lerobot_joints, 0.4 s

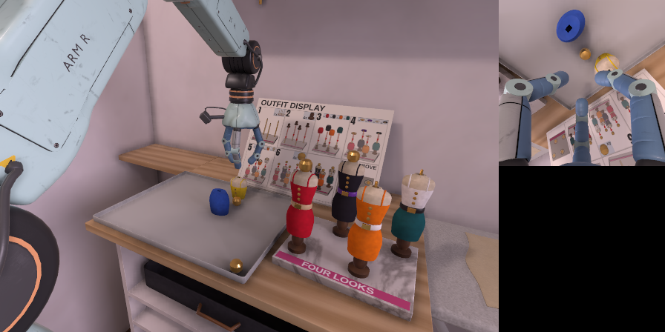R joints 14 30 82 1 63 -10, 537 -138 140, -1 -1 -100, 100 -8 -1, 39, tips 0 -27 146, 24 14 146, -24 14 146. Torso joints 303. Base. Camera -143 -244 385, 93 11 -36, 13 -99 3
{"j1.pos": 14.2, "j2.pos": 30.1, "j3.pos": 82.1, "j4.pos": 0.9, "j5.pos": 62.9, "j6.pos": -10.1, "grip.pos": 27, "thumb_x.pos": 0.0, "thumb_y.pos": -27.2, "thumb_z.pos": 146.5, "index_x.pos": 23.7, "index_y.pos": 13.7, "index_z.pos": 146.5, "middle_x.pos": -23.8, "middle_y.pos": 13.8, "middle_z.pos": 146.1, "t1.pos": 303.4, "forward.pos": 0.0, "left.pos": 0.0, "turn_left.pos": 0.0}

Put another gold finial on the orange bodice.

{"j1.pos": 13.6, "j2.pos": 33.4, "j3.pos": 84.8, "j4.pos": 1.4, "j5.pos": 56.8, "j6.pos": -14.9, "grip.pos": 28, "thumb_x.pos": 0.0, "thumb_y.pos": -27.2, "thumb_z.pos": 146.5, "index_x.pos": 23.8, "index_y.pos": 13.5, "index_z.pos": 146.0, "middle_x.pos": -24.5, "middle_y.pos": 14.0, "middle_z.pos": 146.4, "t1.pos": 303.4, "forward.pos": 0.0, "left.pos": -0.1, "turn_left.pos": 0.0}
